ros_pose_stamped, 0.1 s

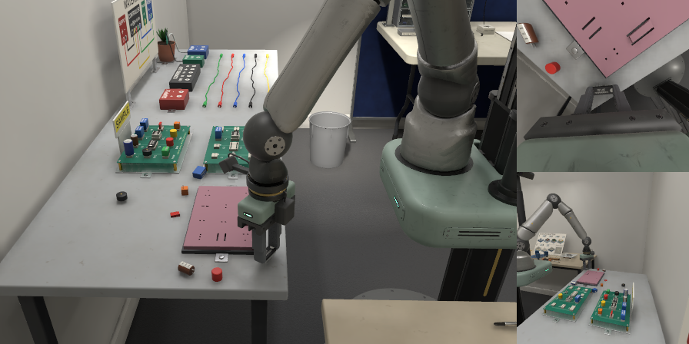R 408 266 29, 0 0 -100, -54 -84 0, 36. Base. Camera 409 906 559, 2 -87 -50, -100 -2 0
pose: {position: {x: 0.4085, y: 0.2656, z: 0.0295}, orientation: {x: -0.959, y: 0.282, z: 0.003, w: 0.002}}
gripper: {position: 0.0356}
base: {forward: 0.0000, left: 0.0000, turn_left: 0.000}

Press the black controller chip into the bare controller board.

pose: {position: {x: 0.4156, y: 0.2317, z: 0.0445}, orientation: {x: -0.925, y: 0.381, z: 0.002, w: 0.002}}
gripper: {position: 0.0009}
base: {forward: 0.0001, left: 0.0000, turn_left: 0.000}
